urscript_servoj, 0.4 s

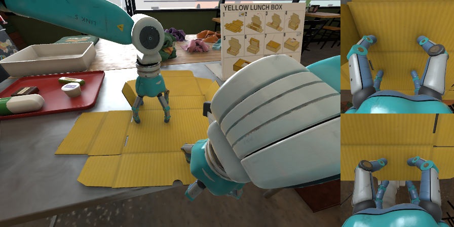R joints 55 26 -88 123 -143 93 61, 280 -71 17, 26 1 -96, -65 -73 -19, 61, tips 0 -36 124, 36 0 123, 0 38 124, -38 0 124. L joints 76 19 -91 68 -96 68 22, 481 55 14, 0 1 -100, 73 -68 0, 106, tips 0 59 123, 61 0 123, 0 -60 123, -60 0 123. Torso joints 490. Base. Head 0 42. Camera 159 0 290, 74 0 -67, 0 -100 0
servoj([0.9566, 0.4612, -1.5372, 2.1486, -2.4934, 1.6227, 1.0608]) # right
rq_move(131) # right
set_thumb([0.000, -0.036, 0.124]) # right
set_index([0.036, 0.000, 0.123]) # right
set_middle([0.000, 0.038, 0.124]) # right
set_ring([-0.038, 0.000, 0.124]) # right
servoj([1.3261, 0.3364, -1.5854, 1.1912, -1.6792, 1.1844, 0.3887]) # left
rq_move(41) # left
set_thumb([0.000, 0.059, 0.123]) # left
set_index([0.061, 0.000, 0.123]) # left
set_middle([0.000, -0.060, 0.123]) # left
set_ring([-0.060, 0.000, 0.123]) # left
set_torso([0.490])
set_base([0.000, 0.000, 0.0000])
set_head([0.0009, 0.7337])

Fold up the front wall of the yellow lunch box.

servoj([1.0568, 0.5035, -1.4032, 2.1542, -2.3349, 1.6501, 0.9923]) # right
rq_move(136) # right
set_thumb([0.000, -0.037, 0.124]) # right
set_index([0.037, 0.000, 0.123]) # right
set_middle([0.000, 0.035, 0.123]) # right
set_ring([-0.036, 0.000, 0.123]) # right
servoj([1.3165, 0.3309, -1.5923, 1.1842, -1.6861, 1.1746, 0.3865]) # left
rq_move(42) # left
set_thumb([0.000, 0.060, 0.123]) # left
set_index([0.060, 0.000, 0.124]) # left
